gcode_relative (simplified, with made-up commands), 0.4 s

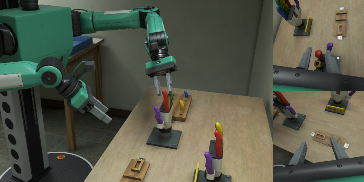R 663 -281 1007, 50 49 -71, 70 -71 0, 58. L 734 -13 1003, 44 -53 -73, -90 -23 -37, 34. Base. Camera 1161 -931 1431, -47 79 -39, 86 51 1

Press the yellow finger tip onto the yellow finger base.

T1 G91 G1 X0.1 Y-0.1 Z-0.1
T2 G91 G1 X-24.6 Y44.2 Z31.1
